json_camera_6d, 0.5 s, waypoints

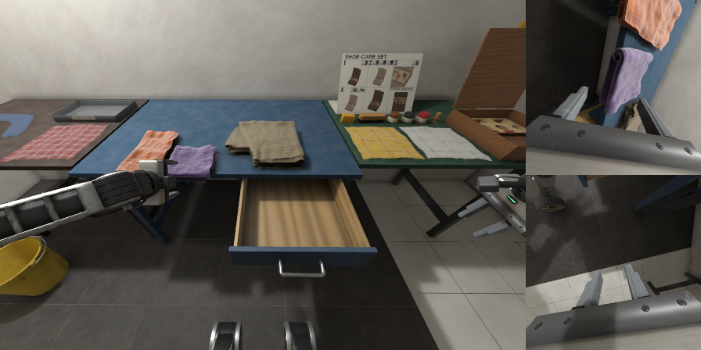R 512 117 424, 0 64 77, 0 -77 64, 40. L -279 10 549, 0 -9 100, 0 -100 -9, 86. Base. Head 0 45. Camera 1245, 0 -71 -71
{"right": {"position": [0.512, 0.117, 0.424], "rotation": [-1.000, -0.001, 0.002, 0.002, -0.766, 0.643], "gripper": 0.040}, "left": {"position": [-0.279, 0.010, 0.549], "rotation": [-1.000, -0.004, 0.003, 0.004, -0.996, -0.085], "gripper": 0.086}, "base": [0.000, 0.000, 0.000], "head": [0.000, 0.787]}

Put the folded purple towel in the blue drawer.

{"right": {"position": [0.512, 0.117, 0.424], "rotation": [-1.000, -0.002, 0.003, 0.003, -0.771, 0.637], "gripper": 0.040}, "left": {"position": [-0.277, 0.007, 0.571], "rotation": [-1.000, -0.004, 0.003, 0.003, -0.997, -0.076], "gripper": 0.075}, "base": [0.000, 0.000, 0.000], "head": [0.010, 0.770]}
